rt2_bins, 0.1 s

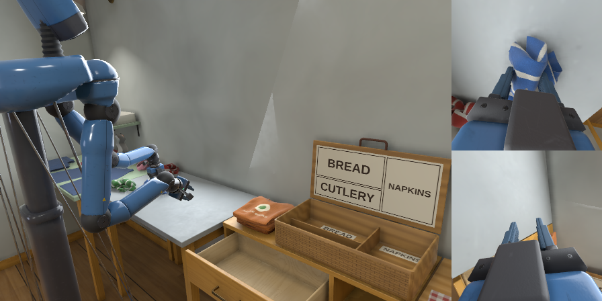R 463 -106 958, 72 34 -60, 64 0 77, 40. L 591 373 849, 9 0 -100, -100 0 -9, 56. Base. Camera -356 -1269 1547, 66 71 -27, 72 -69 -7

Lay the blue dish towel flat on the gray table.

0 128 128 128 128 128 128 147 128 128 128 128 128 128 130 128 128 128
